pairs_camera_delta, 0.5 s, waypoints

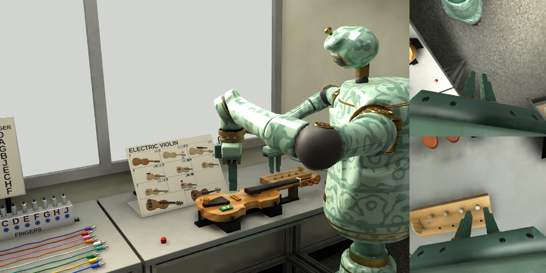R 336 160 1885, 4 97 23, -87 15 -47, 27. L 76 128 1049, 4 97 23, -12 23 -96, 13. Base. Camera 684, -3 -97 -23

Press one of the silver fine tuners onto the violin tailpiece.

R: position x=+3 y=+34 z=+9 rotation rx=-0.5 ry=+0.8 rz=+0.1 | L: position x=+0 y=+0 z=+0 | base forward=+0 left=+0 turn_left=+0.0
